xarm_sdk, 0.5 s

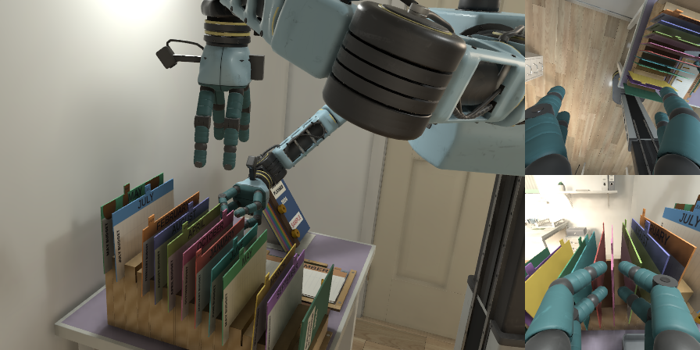R 446 -114 200, 25 95 -20, 97 -26 0, 13, tips 19 -14 131, 19 15 132, -19 15 131, -19 -15 131. L 415 218 461, 0 0 -100, 0 -100 0, 112, tips 19 66 131, 19 -66 131, -19 -66 131, -19 66 131. Base. Camera 301 895 663, 8 -94 -33, -99 -11 6
right.set_servo_cartesian([445.5, -114.4, 200.2, 180.0, -78.2, 75.3])
right.set_gripper_position(98)
right.move_thumb(19.0, -14.1, 131.2)
right.move_index(18.6, 14.9, 131.6)
right.move_middle(-18.6, 14.5, 131.0)
right.move_ring(-18.6, -14.6, 131.4)
left.set_servo_cartesian([415.2, 217.5, 461.4, -179.9, 0.1, 0.0])
left.set_gripper_position(850)
left.move_thumb(18.6, 66.1, 131.0)
left.move_index(18.6, -66.1, 131.0)
left.move_middle(-18.6, -66.1, 131.0)
left.move_ring(-18.6, 66.1, 131.0)
base.move(0.0, 0.0, 0.0)

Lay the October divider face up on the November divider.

right.set_servo_cartesian([446.6, -110.5, 193.7, 180.0, -78.0, 75.1])
right.set_gripper_position(104)
right.move_thumb(18.0, -14.7, 131.1)
right.move_index(18.6, 15.4, 130.8)
right.move_middle(-18.6, 14.5, 131.1)
right.move_ring(-18.6, -14.5, 131.5)
base.move(-0.1, 0.0, 0.0)
